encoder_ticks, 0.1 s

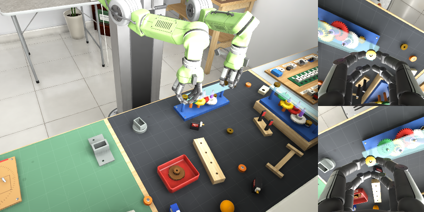R joints -23 -32 85 44 37 -116 -10, 439 -58 99, 5 -2 -100, 32 95 0, 19, tips 18 -18 146, 18 17 146, -18 6 142, -18 -6 142. L joints -7 -28 61 74 47 -133 -12, 437 164 100, 4 2 -100, -38 92 0, 20, tips 19 17 147, 18 -19 146, -18 -9 144, -18 10 144. Torso joints 727. Base. Camera 953 -506 688, -61 39 -69, 49 87 6
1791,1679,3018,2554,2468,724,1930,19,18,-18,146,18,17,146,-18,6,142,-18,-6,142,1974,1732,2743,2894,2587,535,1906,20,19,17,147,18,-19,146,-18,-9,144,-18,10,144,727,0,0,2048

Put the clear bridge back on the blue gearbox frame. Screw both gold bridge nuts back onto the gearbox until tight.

1792,1653,3070,2507,2453,732,2260,3,18,-5,141,18,-1,139,-18,0,140,-18,-1,140,1971,1753,2700,2931,2617,522,1595,5,19,11,145,18,-13,145,-18,-10,145,-18,11,145,727,0,0,2048
